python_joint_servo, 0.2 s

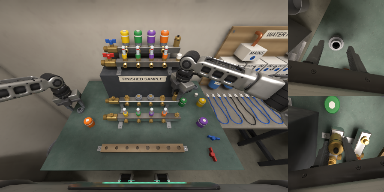R joints 68 40 -76 95 73 -91 119, 463 -179 924, 0 0 -100, -91 -42 0, 31. L joints 77 65 -103 86 86 -64 42, 436 400 843, 0 -1 -100, 34 -94 0, 54. Torso joints 463. Base. Head 0 50. Camera 117 0 1331, 64 0 -77, 0 -100 0
right.servo_j([1.193, 0.695, -1.327, 1.666, 1.280, -1.593, 2.071])
right.gripper.move(0.031)
left.servo_j([1.338, 1.128, -1.806, 1.496, 1.503, -1.119, 0.740])
left.gripper.move(0.054)
torso.move(0.463)
base.move(0.000, 0.000, 0.000)
head.move(0.000, 0.874)

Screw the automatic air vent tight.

right.servo_j([1.164, 0.688, -1.289, 1.658, 1.261, -1.611, 2.578])
right.gripper.move(0.000)
left.servo_j([1.338, 1.127, -1.806, 1.494, 1.503, -1.119, 0.739])
head.move(-0.001, 0.871)
